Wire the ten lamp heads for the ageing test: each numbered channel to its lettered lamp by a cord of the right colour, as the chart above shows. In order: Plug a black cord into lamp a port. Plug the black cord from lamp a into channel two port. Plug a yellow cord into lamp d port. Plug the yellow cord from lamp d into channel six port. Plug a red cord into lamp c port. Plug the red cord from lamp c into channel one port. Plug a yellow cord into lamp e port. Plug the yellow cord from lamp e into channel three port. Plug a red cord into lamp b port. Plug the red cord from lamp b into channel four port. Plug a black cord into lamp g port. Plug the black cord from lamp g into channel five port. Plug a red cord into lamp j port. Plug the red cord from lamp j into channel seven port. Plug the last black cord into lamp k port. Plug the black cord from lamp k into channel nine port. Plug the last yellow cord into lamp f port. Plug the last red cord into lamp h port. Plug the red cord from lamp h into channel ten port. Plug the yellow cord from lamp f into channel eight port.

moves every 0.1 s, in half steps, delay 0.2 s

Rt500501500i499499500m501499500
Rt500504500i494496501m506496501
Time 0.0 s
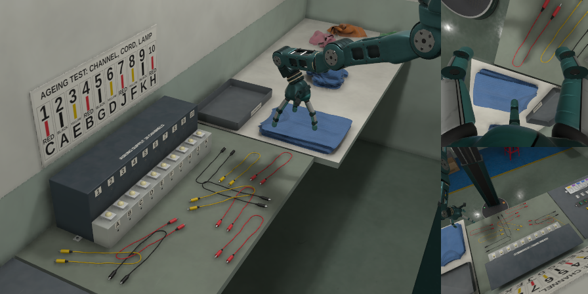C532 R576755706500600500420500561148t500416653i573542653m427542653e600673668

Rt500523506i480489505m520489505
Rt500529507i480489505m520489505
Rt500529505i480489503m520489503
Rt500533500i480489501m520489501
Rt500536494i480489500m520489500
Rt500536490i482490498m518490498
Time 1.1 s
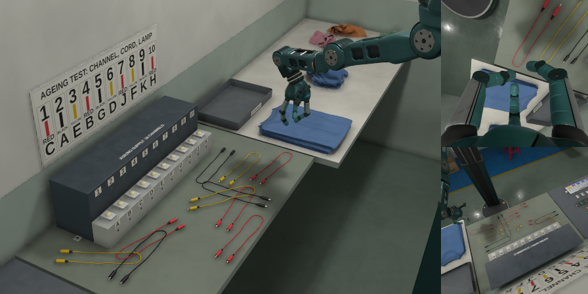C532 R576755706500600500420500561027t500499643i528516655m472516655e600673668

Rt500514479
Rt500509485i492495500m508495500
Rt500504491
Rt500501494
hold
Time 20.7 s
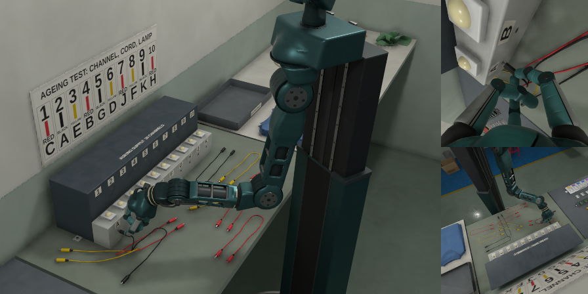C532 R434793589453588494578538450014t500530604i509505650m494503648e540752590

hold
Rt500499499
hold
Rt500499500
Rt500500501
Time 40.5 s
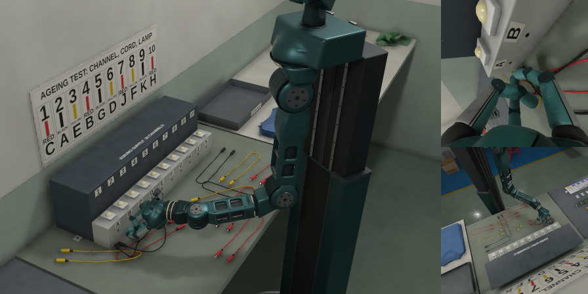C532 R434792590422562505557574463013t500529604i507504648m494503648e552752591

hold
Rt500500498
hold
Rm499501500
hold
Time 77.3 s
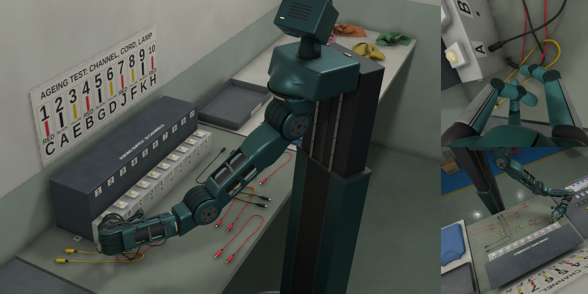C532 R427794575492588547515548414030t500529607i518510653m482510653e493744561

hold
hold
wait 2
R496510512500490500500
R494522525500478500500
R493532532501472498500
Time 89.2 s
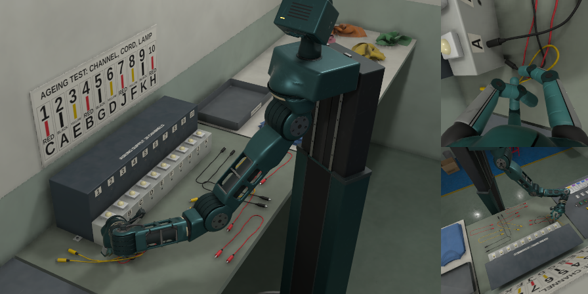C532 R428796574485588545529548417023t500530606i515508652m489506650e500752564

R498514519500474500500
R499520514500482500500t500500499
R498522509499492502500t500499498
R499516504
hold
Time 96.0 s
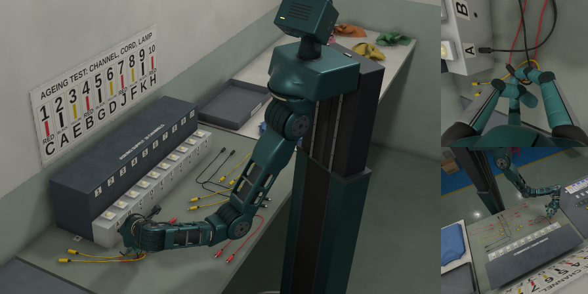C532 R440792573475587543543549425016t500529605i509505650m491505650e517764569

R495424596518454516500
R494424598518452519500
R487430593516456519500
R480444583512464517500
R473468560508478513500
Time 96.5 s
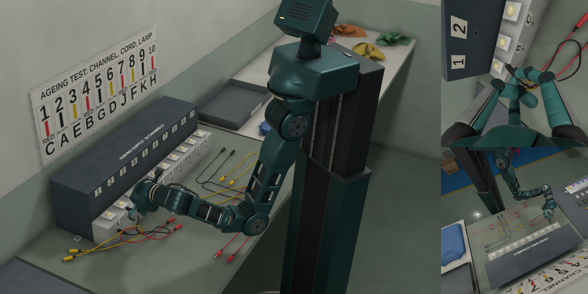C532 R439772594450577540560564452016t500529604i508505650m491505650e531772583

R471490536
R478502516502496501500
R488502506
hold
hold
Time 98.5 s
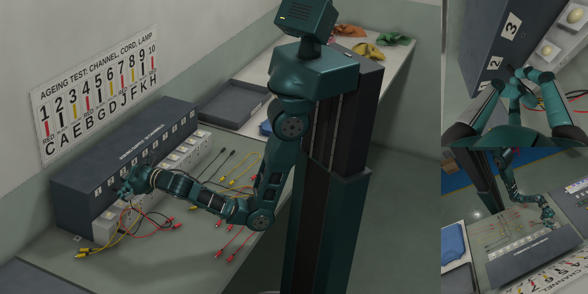C532 R428768610433564537556577469016t500529604i508505650m491505650e536773589

hold
R495496504
R488494506
R483496510
R482500511
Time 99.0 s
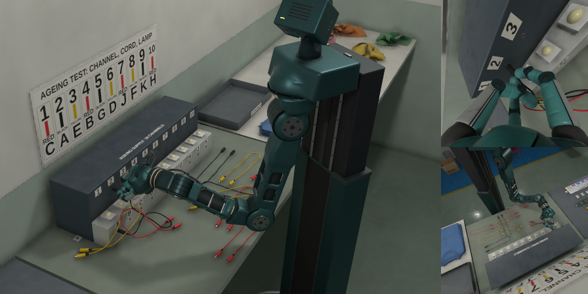C532 R428768610433564537556577469016t500529605i508505650m491505650e536773589

R482502511
R484504511
R494504505
R502506501t500501501
Rt500501502
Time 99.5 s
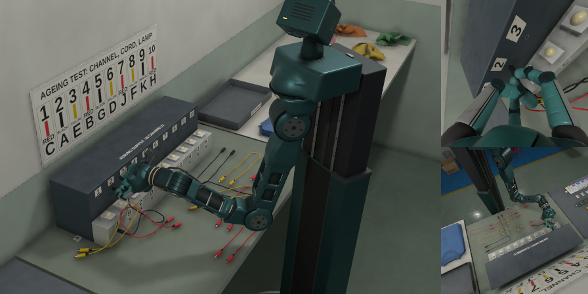C532 R427767611433564536556576469016t500529604i508505649m491505649e534773589

hold
R499500502
hold
hold
hold
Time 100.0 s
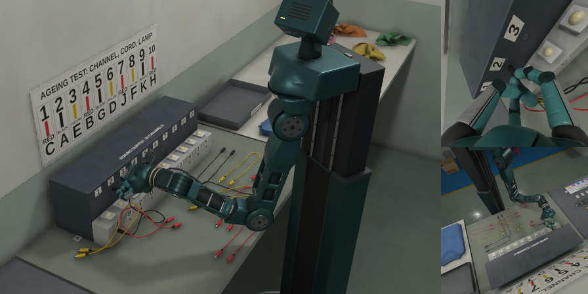C532 R427767611433564537556577469017t500530606i508505649m491505649e535773589

hold
hold
R494504505
R487506508
R483506510
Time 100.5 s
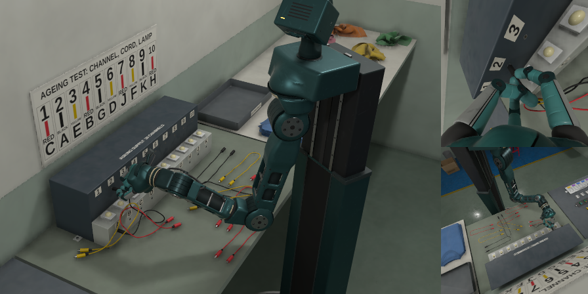C532 R427767611433564537556577469017t500530606i508505649m491505649e535773589

R480504513
R480504513
R483504510
R491506506
R499506504
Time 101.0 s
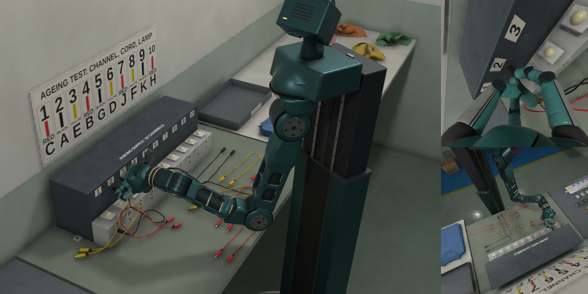C532 R427768611433564536556576469017t500530606i508505649m491505649e534773589

R499504502
hold
R498502503
R498502503
hold
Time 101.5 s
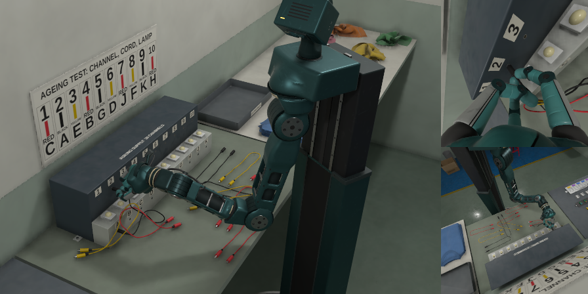C532 R427768611433564537556577469017t500530606i508505649m491505649e535773589

Ri501500498m500500497
Ri508505499m492505499
Rt500499498
Ri508505499m492505499
Ri505503501m495503501
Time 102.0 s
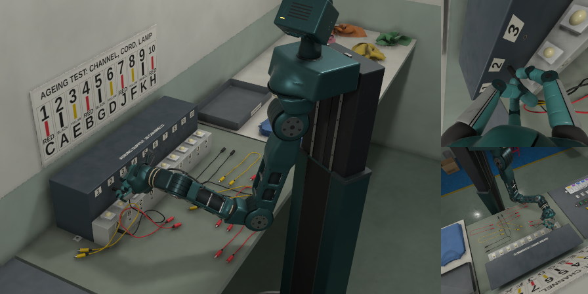C532 R427768611433564537556577469025t500530606i513508648m486508648e535773589

Ri501501503m499500503
Ri497498503m504498503
Rt500500501i497498503m504498503
Rt500501501i498499502m502499502
Rt500501502
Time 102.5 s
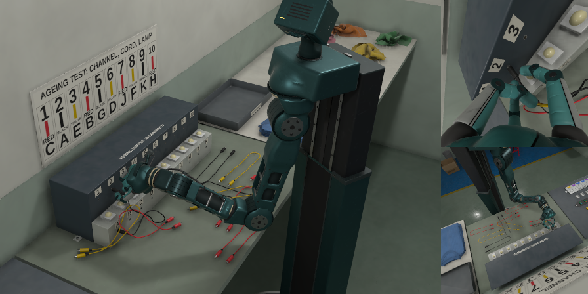C532 R427768611433564537556577469028t500529604i516509651m483510651e535773589

Rm501499501
Rm502499501
Rm502499501
Rm503499500
Rm502499499
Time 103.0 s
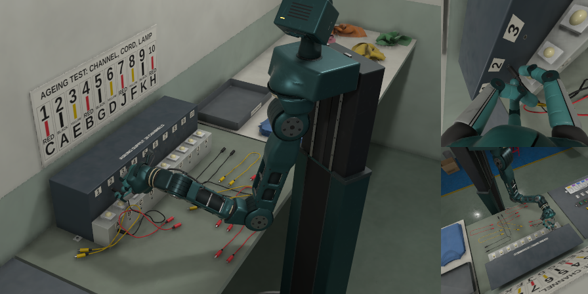C532 R427768611433564537556577469027t500530607i515509652m484509653e535773589

Rm502499497
R505500496m500500497
R510502493m498501497
R509502492m498501500
Rm499501502
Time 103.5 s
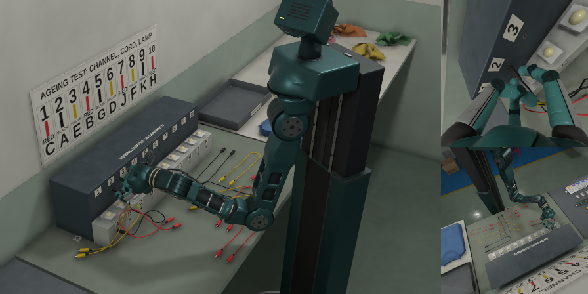C532 R427768611433564537556577469026t500530607i515509652m486508651e535773589

hold
hold
Ri486492495m514492494
Ri483490490m517490490
Ri484491490m516491490
Ri484491489m516491489
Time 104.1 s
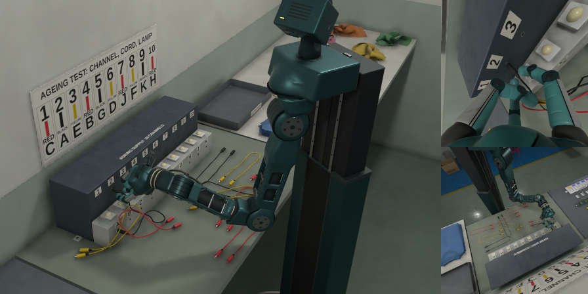C532 R428769610433564537556577469023t500530607i513507652m487508651e536773589

Ri484491488m516491488
hold
Rt500499498
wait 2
R495498504
R487496508501498498500
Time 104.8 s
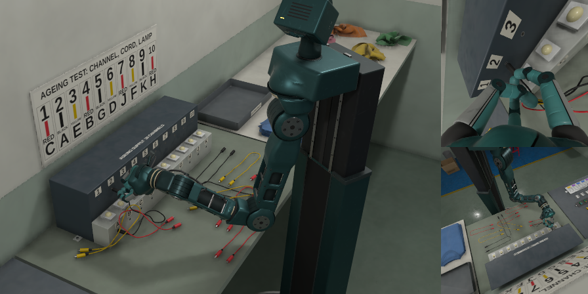C532 R428769610433564537556577469014t500529605i507504649m492504649e536773589

R482494511
R479496512
R480500513t500501501
R486502509499500502500t500501502
R497500500
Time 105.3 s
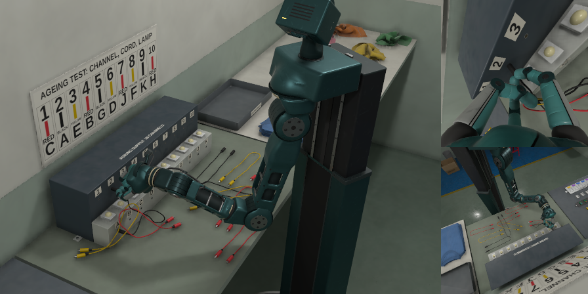C532 R426768611433565536558576470014t500529605i507504649m493504648e534773589

R504500498t500500498
R505500496
Rt500499498
hold
hold
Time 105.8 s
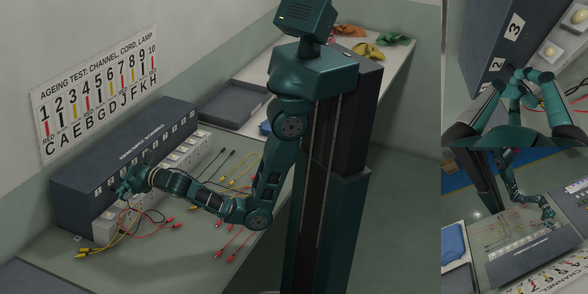C532 R426768611433565536557576469014t500529604i507504649m493504648e535773589

hold
hold
hold
hold
hold
hold
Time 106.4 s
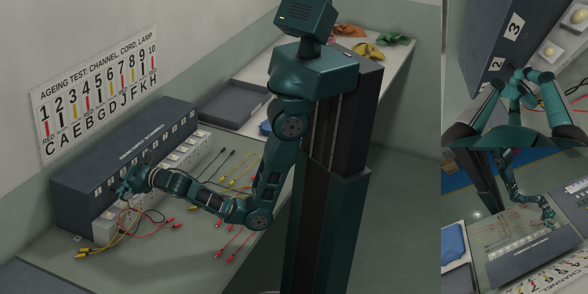C532 R427768611433565536557576469013t500529604i507504648m493504648e535773589

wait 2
Ri508505499m492505499
hold
Rt500500501
R503500500t500501502i509505503m491505503
Ri504502504m496502504
Ri501500504m500500504
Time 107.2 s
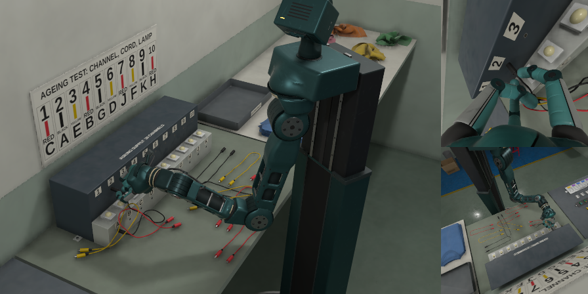C532 R427768610433565536557576469026t500529605i515509648m485509648e535773589

Rt500500501m502499503
Rt500499498i498499501
Ri499499501
hold
hold
R501482498
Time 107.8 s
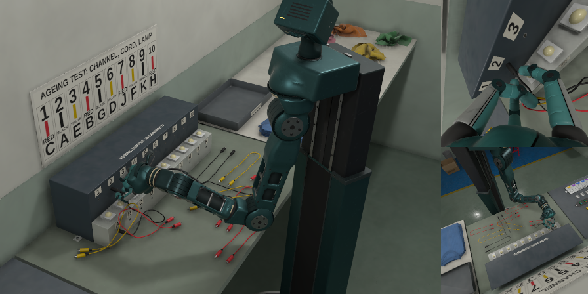C532 R427768610433565536557576469027t500529604i516509652m484509652e535773589

R500464490t500500501
R484454465496506495500t500501502
R463458437494512488500
R439476411490518483500
R430496400489520482500t500500501
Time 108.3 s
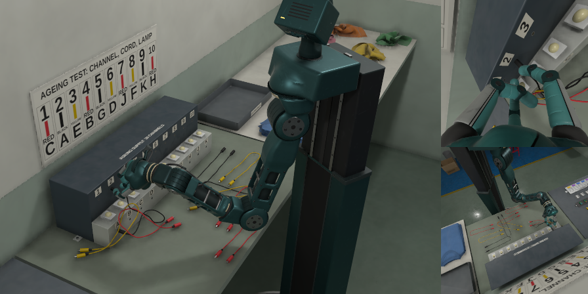C532 R425761606435567537558575467027t500529605i516509653m484509652e531772588

R430506400488518483500
R434508408489516484500
R441508418488516486500
R447508427490514487500
R459508441492510491500
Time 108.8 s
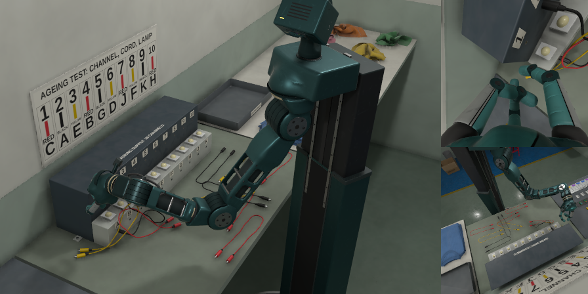C532 R409761582452579539561562451027t500530607i516509653m484509652e504758573

R471506458493508492500
R486502479
hold
hold
hold
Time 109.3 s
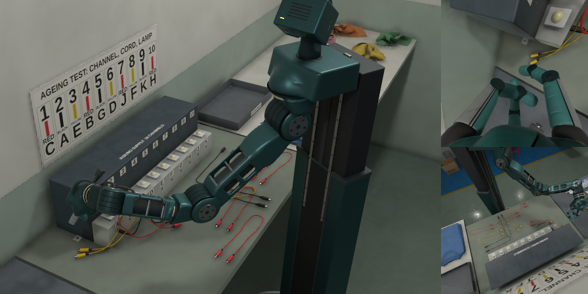C532 R401763571461584538561555443027t500530607i516509653m484509652e492745564

R500502500
R500510500e500510500
R500524500e500526500
R500540500e500542500
R500552500e502548501
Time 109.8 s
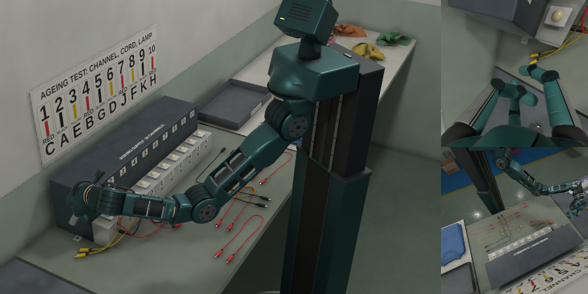C532 R401764571460584538561555443027t500529607i516509653m484509652e492745564

R500556500e504548501
R500550500e502544501
R500542500e500542500
R500540500e500542500
R500540500e500542500
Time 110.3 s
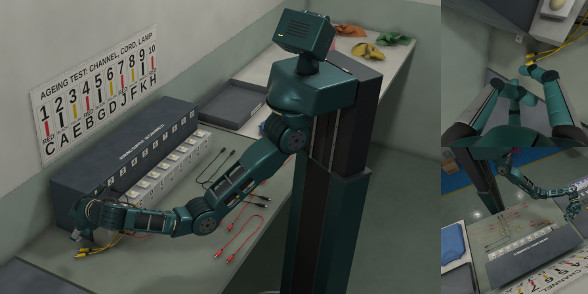C532 R401778571460584538561555443027t500529607i516509653m484509652e492759565

R500536500e498542499
R500522500e497532498
hold
hold
hold
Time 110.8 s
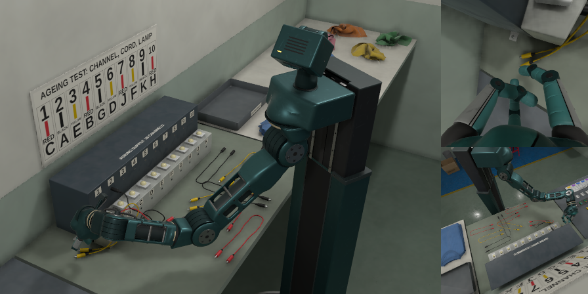C532 R401785571460584538561555443027t500530607i516509653m484509652e492767564

hold
hold
R501516498
R501530498
R501538498
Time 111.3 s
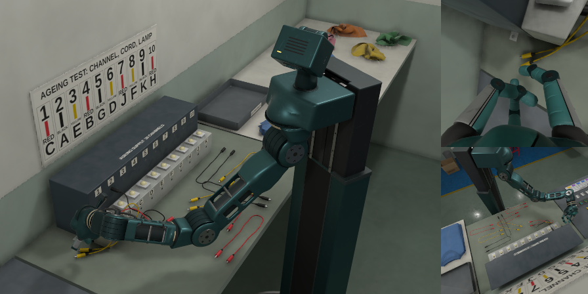C532 R401785571460584538561555443027t500530607i516509653m484509652e492767564

R500534497499500502500
R501524498
R500512500
hold
R500500500
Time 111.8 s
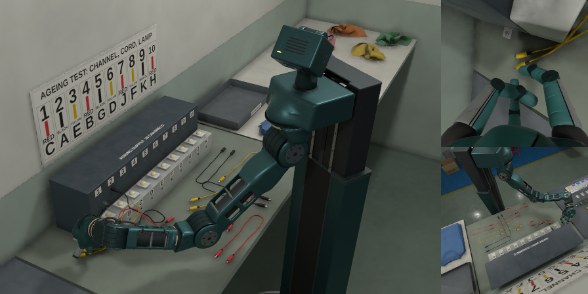C532 R401793571460584538561555442027t500529607i516509653m484509652e494769565

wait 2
Ri492495500m508495501
hold
Rm507496500
Rm504498499
hold
